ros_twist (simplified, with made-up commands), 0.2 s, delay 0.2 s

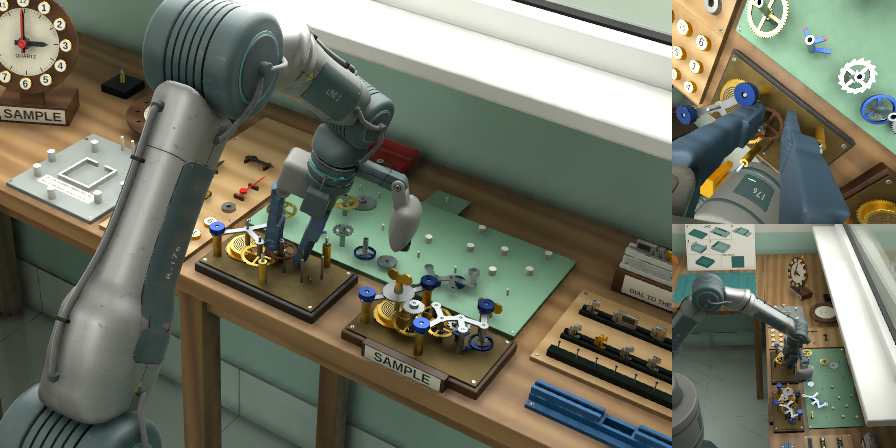R 582 -25 19, -1 28 -96, 6 -96 -28, 25. Base. Camera -617 -438 934, 79 24 -56, 32 -95 5

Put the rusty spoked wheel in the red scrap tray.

twist: {linear: {x: 0.001, y: 0.002, z: 0.015}, angular: {x: 0.00, y: 0.00, z: 0.00}}
gripper: {position: 0.017}
cmd_vel: {linear: {x: 0.000, y: 0.000}, angular: {z: 0.00}}
